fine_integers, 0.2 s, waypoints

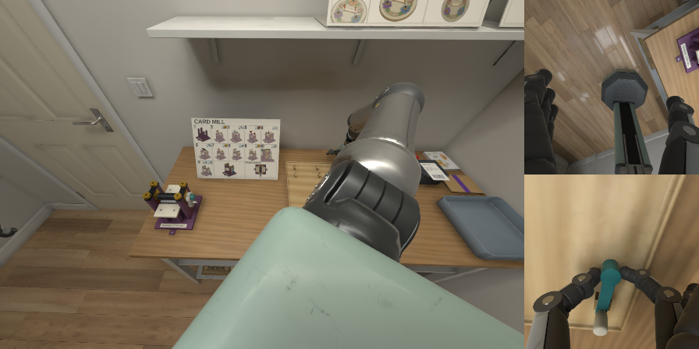R 154 -848 31, 2 -3 -100, 77 -64 4, 18, tips 0 -20 145, 23 98 133, 0 16 146, -23 95 135. L 594 191 373, 0 0 -100, 0 -100 0, 126, tips 0 76 145, 23 -74 147, 0 -74 147, -23 -74 147. Base. Head -54 48. Camera 101 -67 702, 39 -54 -75, -81 -59 0
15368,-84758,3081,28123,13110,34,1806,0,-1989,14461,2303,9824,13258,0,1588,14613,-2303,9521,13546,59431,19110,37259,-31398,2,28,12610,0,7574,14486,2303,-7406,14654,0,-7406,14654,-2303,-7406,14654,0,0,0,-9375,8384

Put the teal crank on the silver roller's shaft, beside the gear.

15464,-84659,4781,28049,13225,43,307,0,-371,13780,2303,8820,13969,0,-803,13512,-2303,9083,13833,59403,19135,37279,-31409,2,8,12610,0,7574,14486,2303,-7406,14654,0,-7406,14654,-2303,-7406,14654,10,7,9,-9370,8384
